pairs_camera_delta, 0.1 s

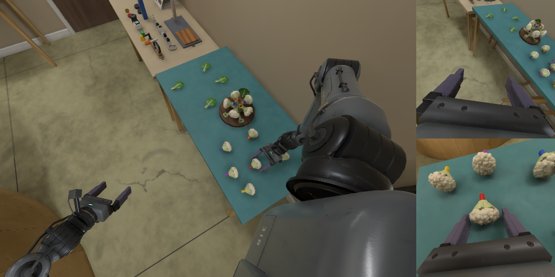R 266 133 919, -57 59 57, -47 -80 36, 71. L -348 189 642, 19 -39 90, 98 14 -14, 94. Base. Camera 919, 0 -41 -91

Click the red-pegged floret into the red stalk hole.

R: position x=+0 y=+0 z=+0 grip=-21 | L: position x=+0 y=+0 z=+0 | base forward=+0 left=+0 turn_left=+0.0
